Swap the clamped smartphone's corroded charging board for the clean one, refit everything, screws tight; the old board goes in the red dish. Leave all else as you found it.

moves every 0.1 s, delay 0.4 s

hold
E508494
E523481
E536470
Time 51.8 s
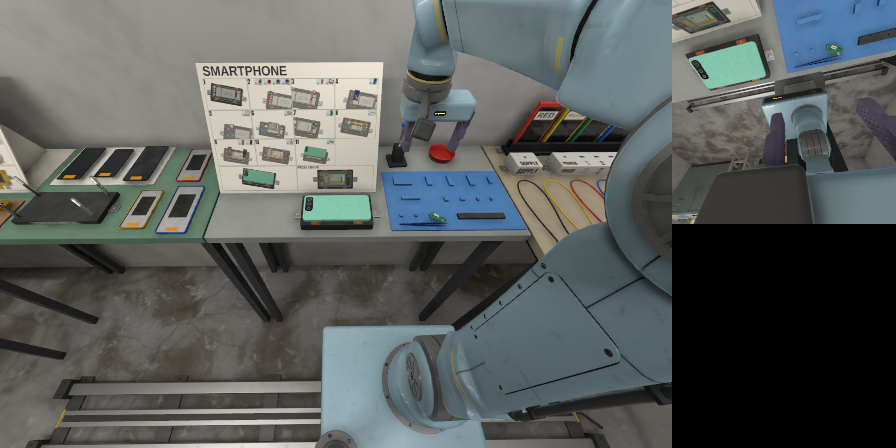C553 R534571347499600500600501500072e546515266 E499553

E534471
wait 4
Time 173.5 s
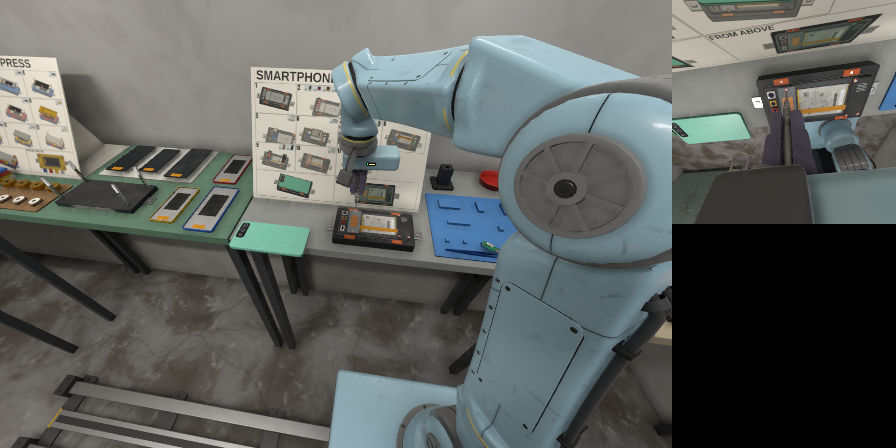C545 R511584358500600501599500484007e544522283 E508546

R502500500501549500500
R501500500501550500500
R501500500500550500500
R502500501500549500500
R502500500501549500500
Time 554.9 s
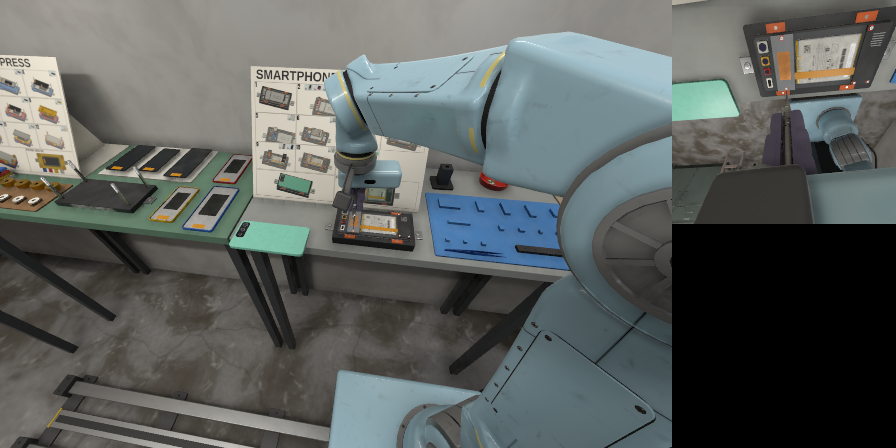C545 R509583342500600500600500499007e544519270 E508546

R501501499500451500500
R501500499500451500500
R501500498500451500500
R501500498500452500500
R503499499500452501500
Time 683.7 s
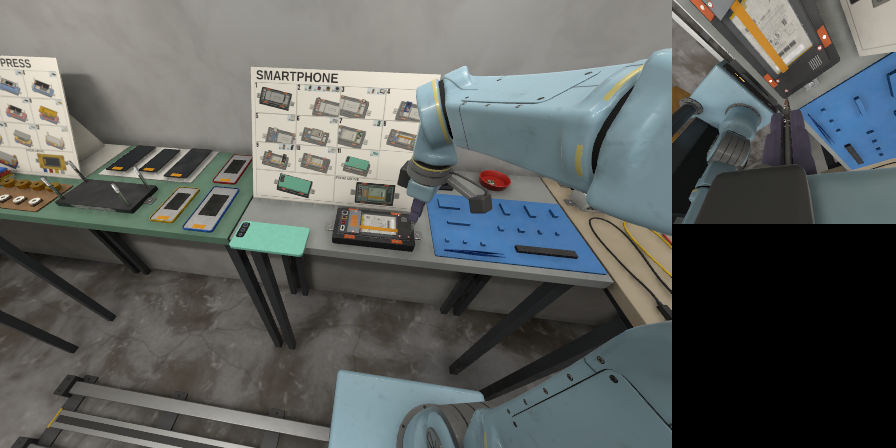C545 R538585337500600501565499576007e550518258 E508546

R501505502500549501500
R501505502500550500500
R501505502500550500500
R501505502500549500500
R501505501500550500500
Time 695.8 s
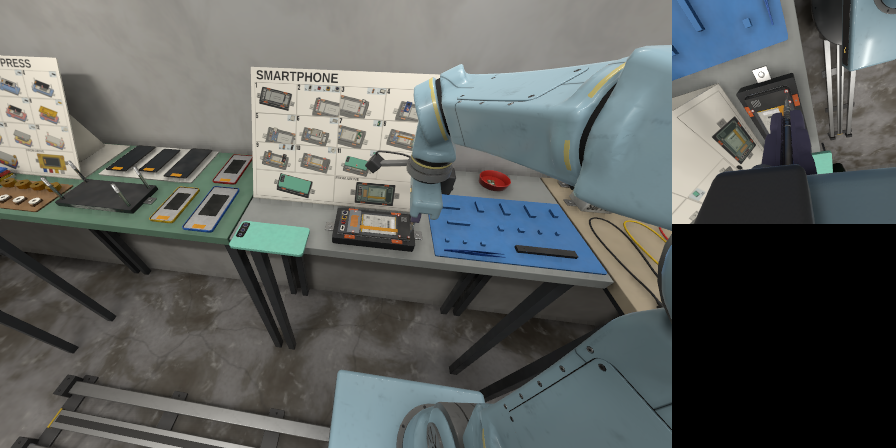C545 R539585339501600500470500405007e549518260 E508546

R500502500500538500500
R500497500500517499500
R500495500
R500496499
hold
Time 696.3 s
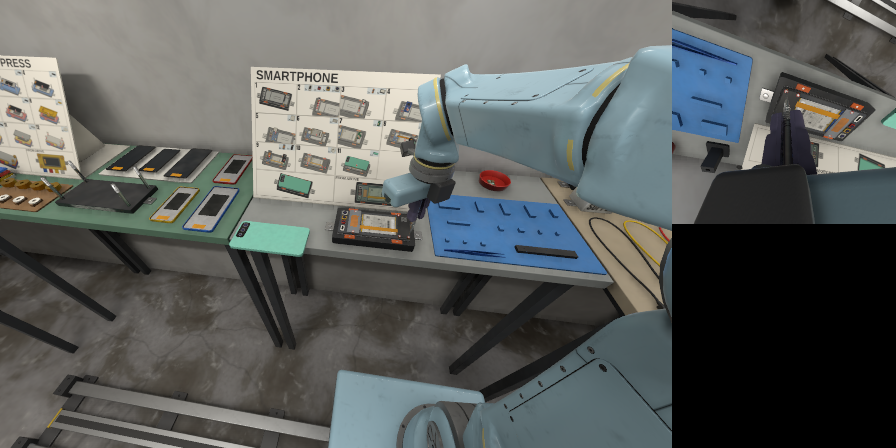C545 R540585338500600499405500469007e549518259 E508546

hold
R500502501500480500500
R500503502500459501500
R499503502499451501500
R499501502499452500500
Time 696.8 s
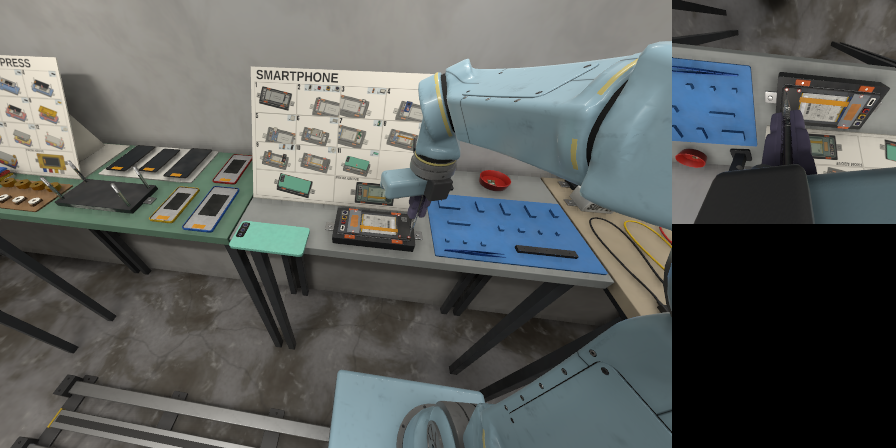C545 R540583338501600499401501483007e549518259 E508546

R499500501500452500500
R499500500500452500500
R498500501499451500500
R498500501499451500500
R499500500500452500500
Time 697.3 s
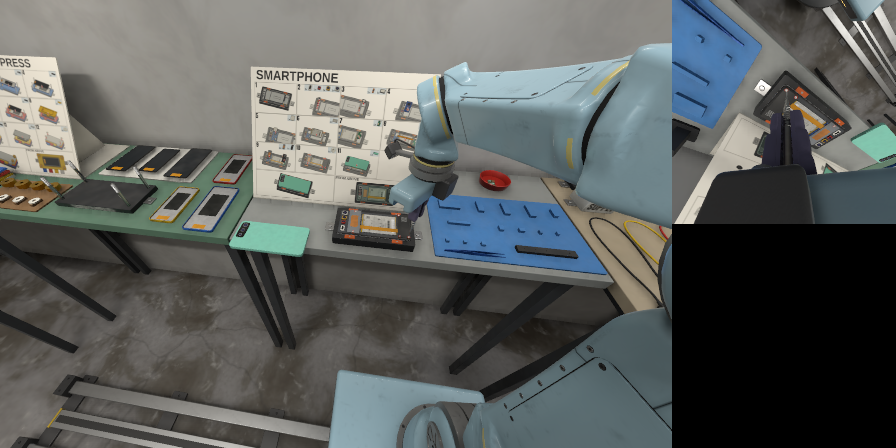C545 R540584338501600499434500425007e549518260 E508546

R499500499500452500500
R498500500499452500500
R498500500499451500500
R499500499500451500500
R499500498500452500500
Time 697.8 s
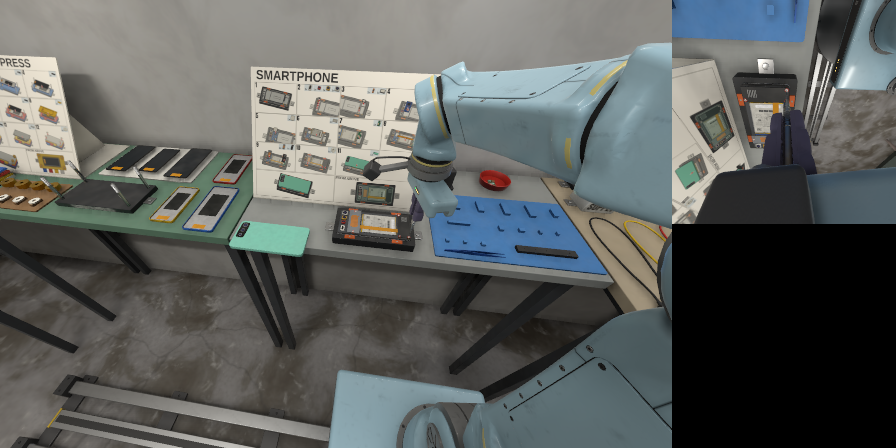C545 R539584339501600500520500402007e549518259 E508546

R499500498500452500500
R500500499500452500500
R500500498500452500500
R500500498500451500500
R500500499500452500500
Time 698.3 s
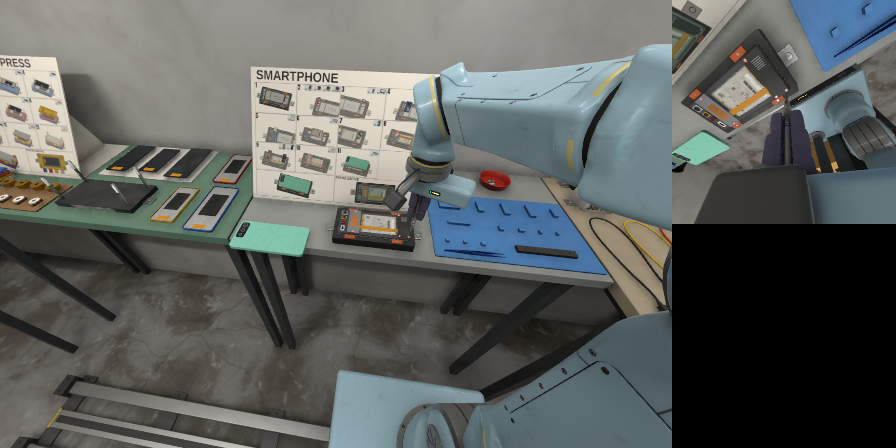C545 R538584338500600501590500457007e549518259 E508546

R501500499500452500500
R501501499500459500500
R500502499500478500500
R500503500
hold
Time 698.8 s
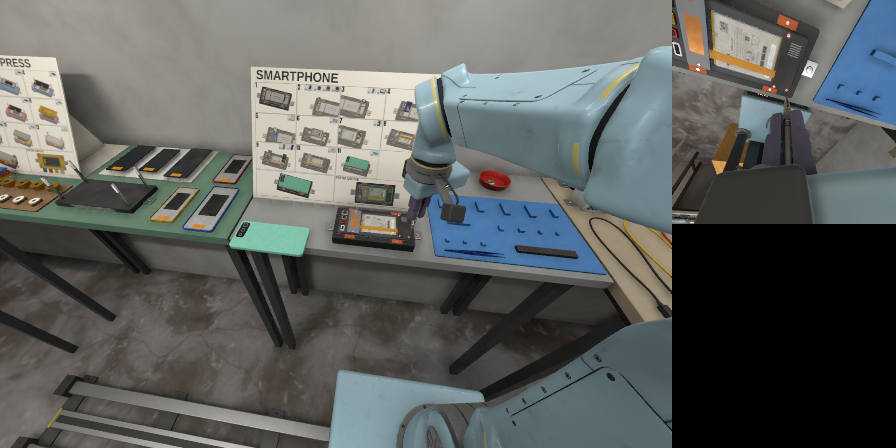C545 R538584337500600501589500546007e550518258 E508546

hold
R500500500
R500498500
hold
hold
R500502500500504500500
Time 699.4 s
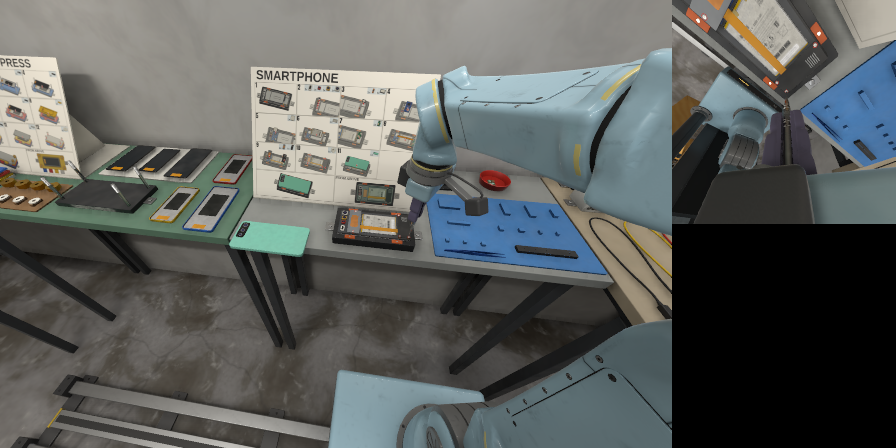C545 R538585337500600501565500576007e550518258 E508546

R500504500500510500500
R500504500500514500500
R500505501499519500500
R500505501499531500500
R500505501500542500500
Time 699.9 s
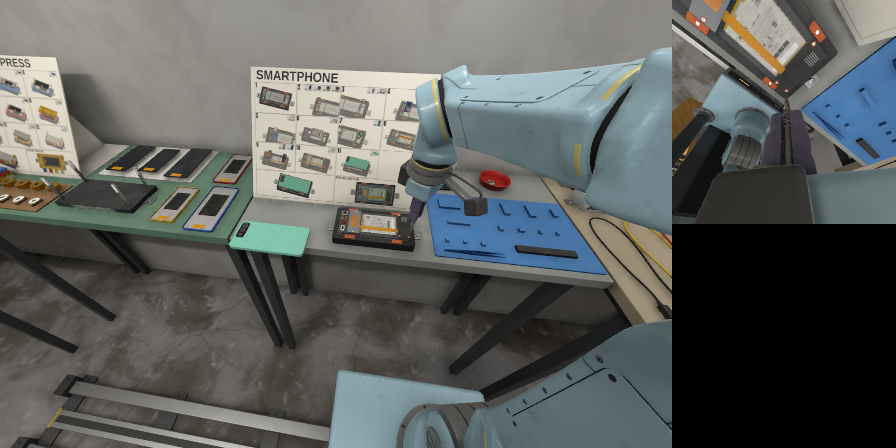C545 R538585337500600501569500572007e550518258 E508546

R500505501500547500500
R500505502499549500500
R500505502499549500500
R500505501500548500500
R500505501500549500500
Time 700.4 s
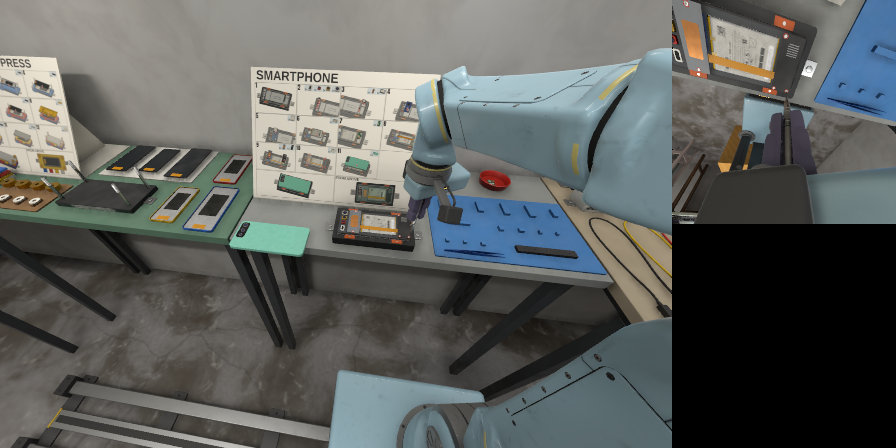C545 R538585338500600502599500516007e550518258 E508546

R500505501500548500500
R501505502499548500500
R501505501500550501500
R502505501500550501500
R501505501500551500500
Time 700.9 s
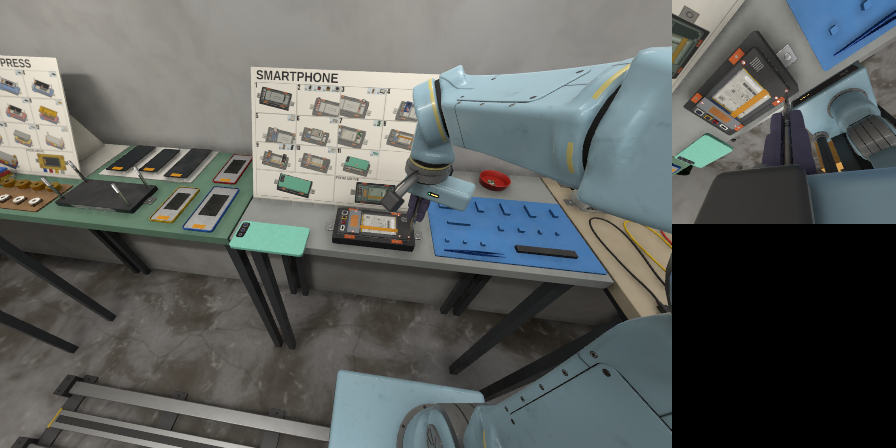C545 R538585338501600501579500438007e549518259 E508546

R501505500500551500500
R501505500501551500500
R502505499501551501500
R502505500500550501500
R501505499500551500500
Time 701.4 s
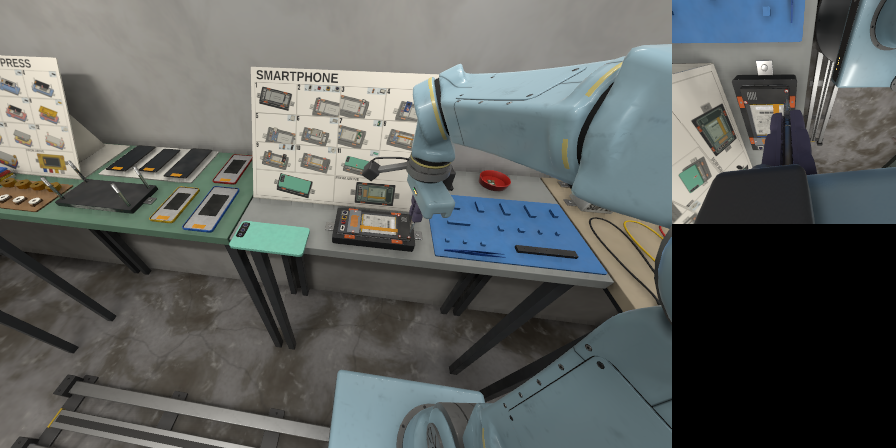C545 R539585339502600499497499400007e549518260 E508546

R501505499500551500500
R501505499501550500500
R501502499501535500500
R500497500501516499500
R500495500
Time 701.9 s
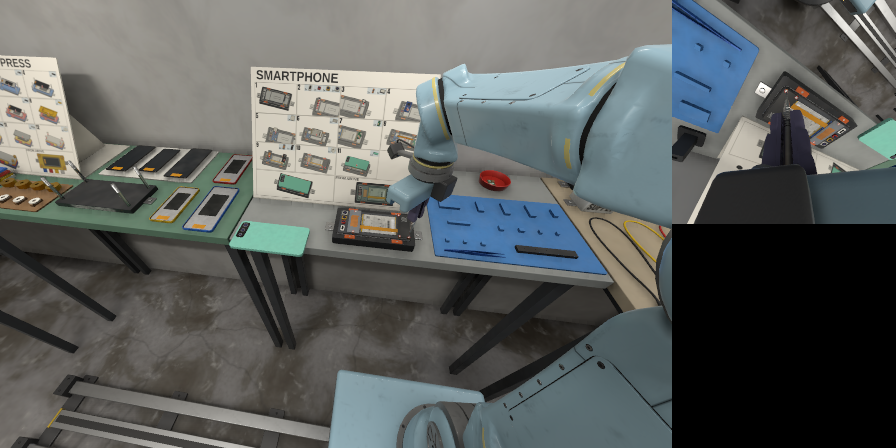C545 R540585338501600499416500445007e549518260 E508546

hold
hold
hold
R501490501500498500500
R501482501500495500500
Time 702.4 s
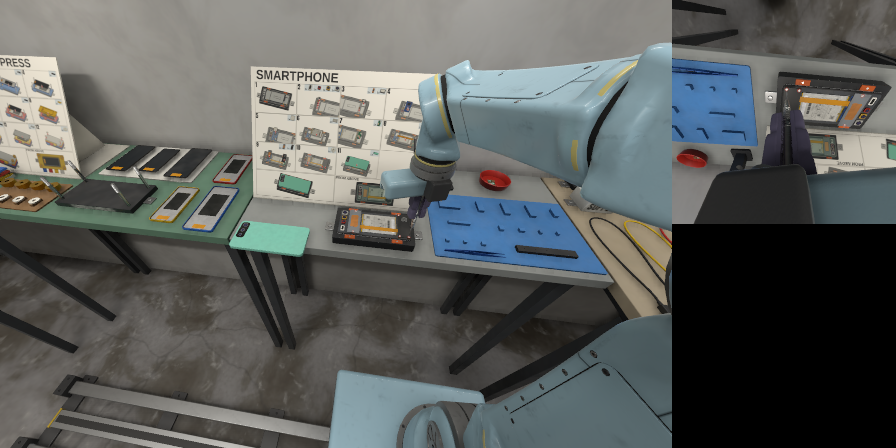C545 R540584338501600500401501484007e549518258 E508546

R504484502499486500500
R506491503499476500500
R508495503500470500500
R508496503500467500500
R508496504499467500500
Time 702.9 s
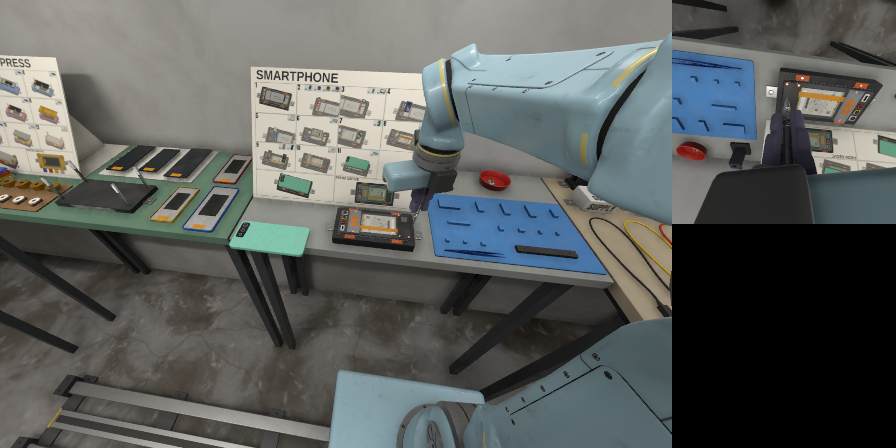C545 R541578338501600500404501473007e549518258 E508546

R508497504499468500500
R508497504499467500500
R508496503500467500500
R508496503500467500500
R508495503500467500500
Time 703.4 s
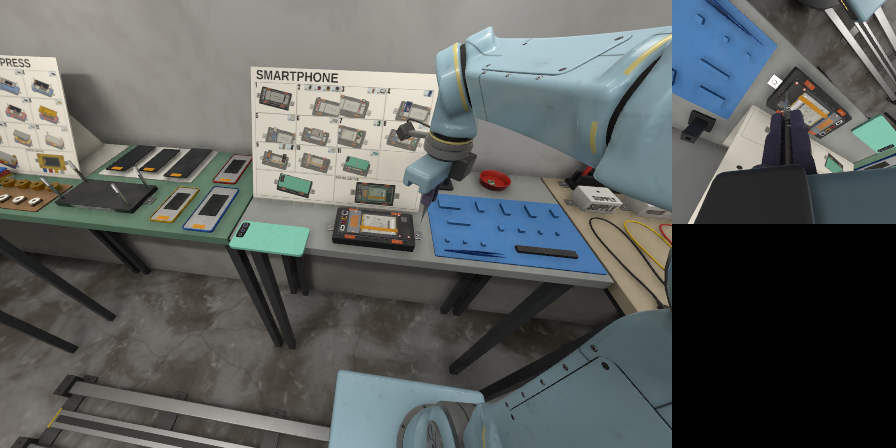C545 R545576340501600500431500427007e550518259 E508546

R509496505499467500500
R509496506499467500500
R511497507500467500500
R512497509500467500500
R514497512500467500500
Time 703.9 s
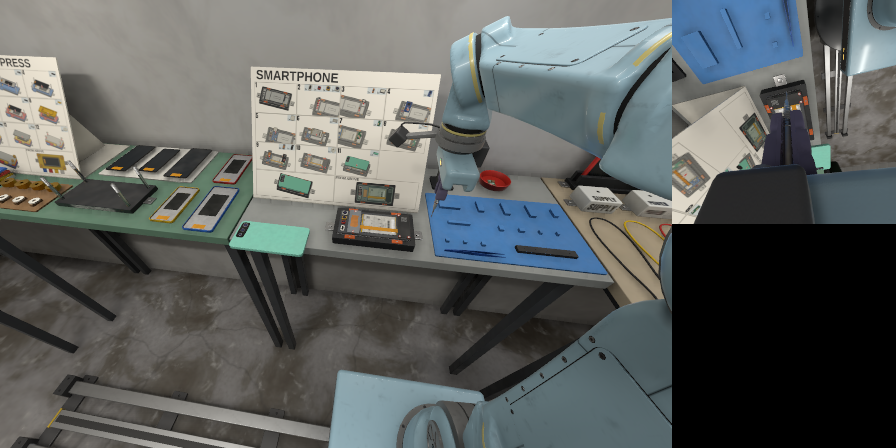C545 R549574342501600500487500401007e550518260 E508546

R515498514500467500500
R516498514500467500500
R516498516500467500500
R516497516500467500500
R517498518500467500500
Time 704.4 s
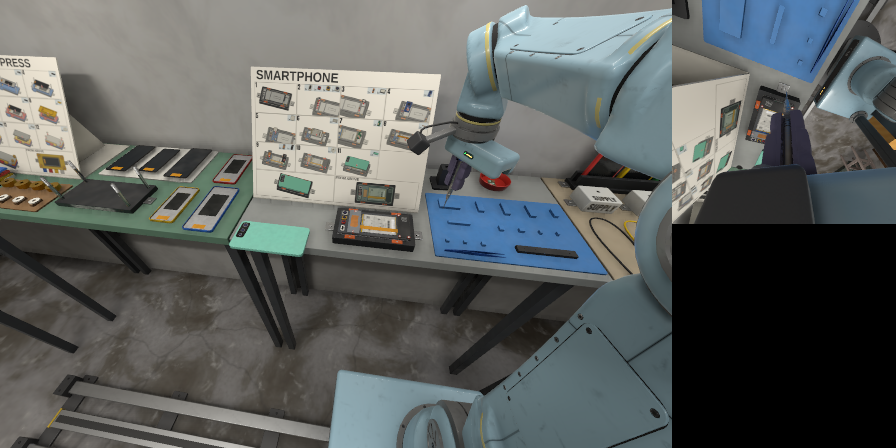C545 R557572348500600500554500416007e552518266 E508546

R518499526500467500500
R518500536500470500500
R516503548500478500500
R513505556500488500500
R511506558500495500500
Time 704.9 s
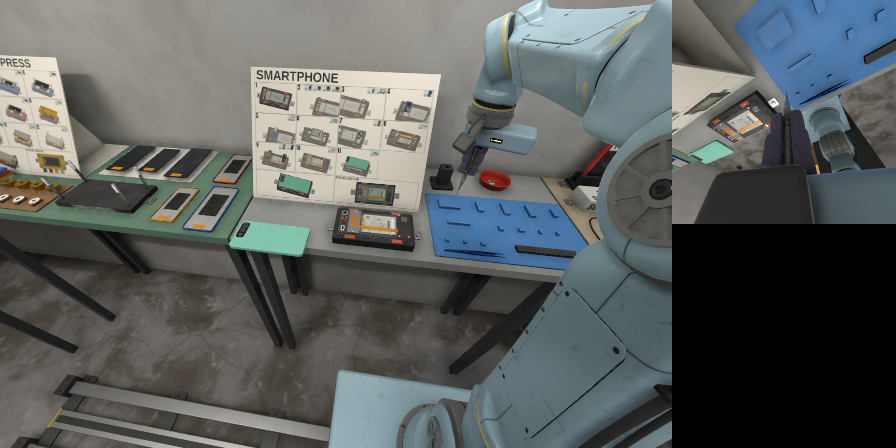C545 R566570358500600501593500464007e555520278 E508546

R508506553
R505507539501500500500
R503509524
R502504510
R500502504
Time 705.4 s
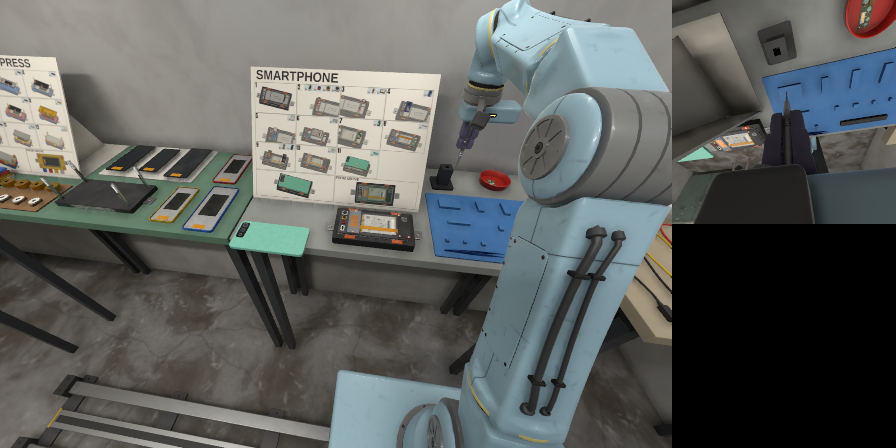C545 R573572387500600500599500486007e561533307 E508546

hold
R500500500
R500501500
R499508500
R497517500
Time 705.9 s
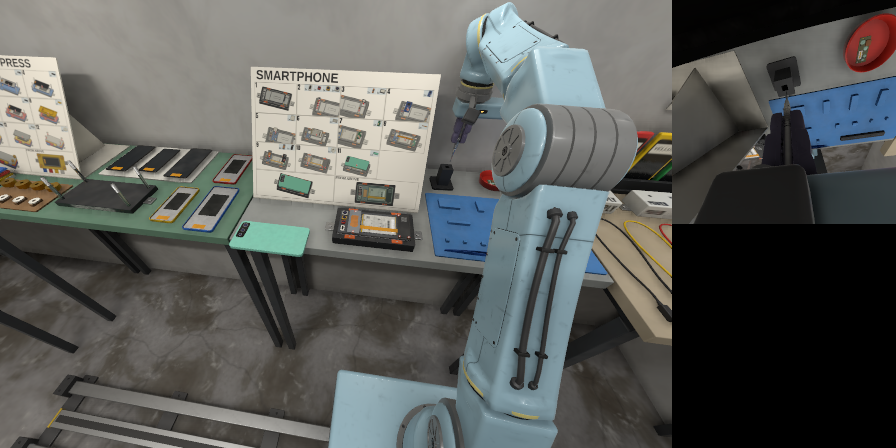C545 R574575393500600501599500486007e562538314 E508546

R498525500
R499530499
R500527499
R500519500500500500528
R500510500
hold
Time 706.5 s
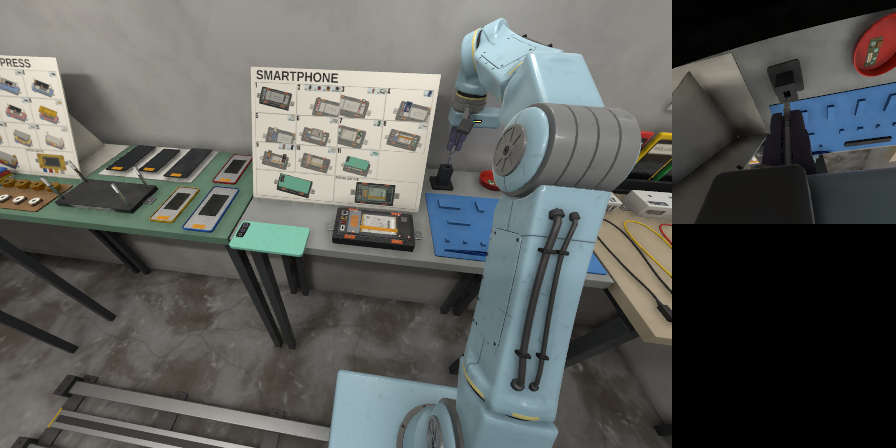C545 R573583393500600500599500486007e562537313 E508546

hold
hold
hold
hold
R497500501
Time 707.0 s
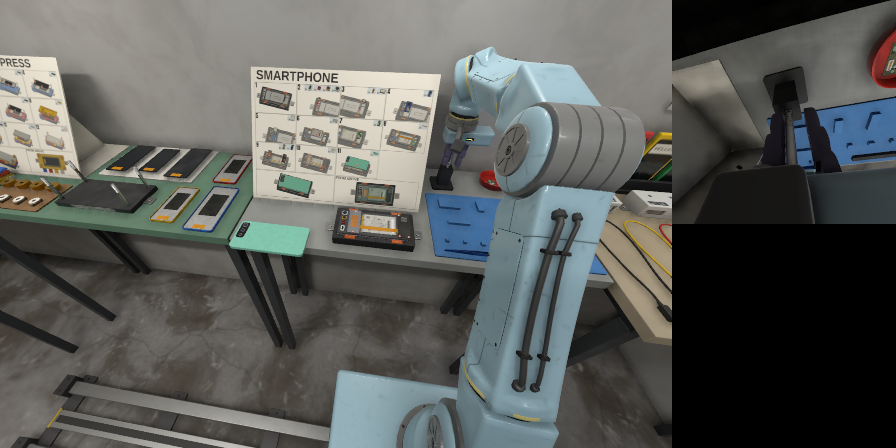C545 R573590393500600500599500486034e562537313 E508546

R495500501
hold
R499500500
hold
hold
